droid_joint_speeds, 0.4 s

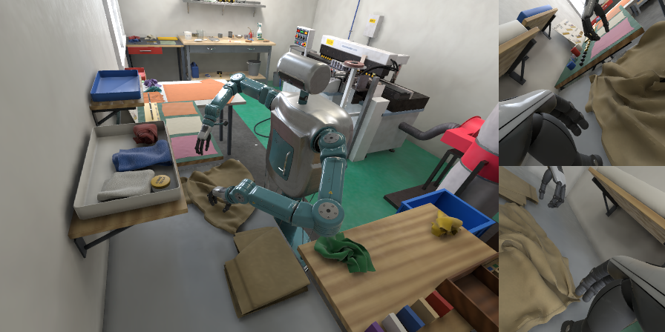R joints 109 76 -120 120 84 -27 -1, 453 -260 143, 10 10 -99, 70 70 14, 40, tips 15 19 124, 21 74 125, 4 74 125. L joints 70 55 -77 111 78 -41 -8, 482 139 122, 8 -13 -99, -50 85 -16, 41, tips 15 -19 124, 21 -74 125, 4 -75 125. Torso joints 306. Base. Camera 683 816 860, -35 -73 -59, -92 38 7

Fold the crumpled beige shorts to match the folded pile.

[0.00, 0.00, 0.00, 0.00, 0.00, 0.00, 0.00, 0.58, 0.000, 0.000, 0.000, 0.000, 0.000, 0.000, 0.000, 0.000, 0.000, -0.02, 0.12, 0.02, 0.04, 0.11, -0.01, -0.12, 0.58, 0.000, 0.000, 0.000, 0.000, 0.000, 0.000, 0.000, 0.000, 0.000, 0.000, 0.000, 0.000, 0.000]
